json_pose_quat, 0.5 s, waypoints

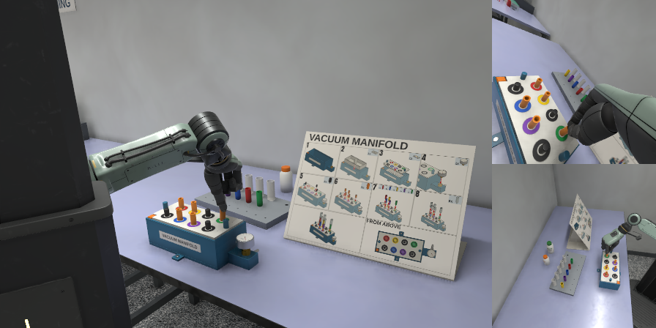R 207 -407 130, 6 -5 -100, 84 -53 8, 0, tips 17 52 147, 23 64 151, 8 53 84, -14 49 74. Base. Camera -722 -107 545, 88 -35 -31, -39 -92 -6
{"arm": {"position": [0.207, -0.407, 0.130], "rotation": [0.038, 0.874, 0.484, 0.016], "gripper": 0.000, "thumb": [0.017, 0.052, 0.147], "index": [0.023, 0.064, 0.151], "middle": [0.008, 0.053, 0.084], "ring": [-0.014, 0.049, 0.074]}, "base": [0.000, 0.000, 0.000]}

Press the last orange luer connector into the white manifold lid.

{"arm": {"position": [0.209, -0.406, 0.136], "rotation": [0.030, 0.874, 0.485, 0.018], "gripper": 0.001, "thumb": [0.020, 0.053, 0.149], "index": [0.022, 0.060, 0.150], "middle": [0.008, 0.053, 0.082], "ring": [-0.014, 0.050, 0.073]}}
